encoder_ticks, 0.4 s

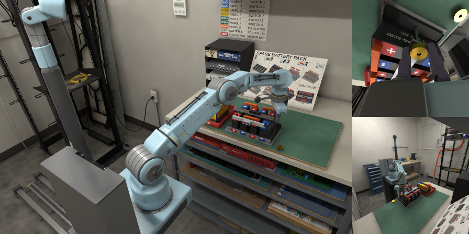R joints 17 62 -13 43 -14 90 1, 715 -251 130, 0 0 -100, -81 -59 0, 27. Torso joints 580. Base. Camera -374 -536 836, 64 54 -54, 60 -80 -9
2236,2759,1895,2535,1885,3070,2064,27,580,0,0,2048

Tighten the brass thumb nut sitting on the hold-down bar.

2214,2784,1780,2501,1974,3115,2575,0,580,0,0,2048
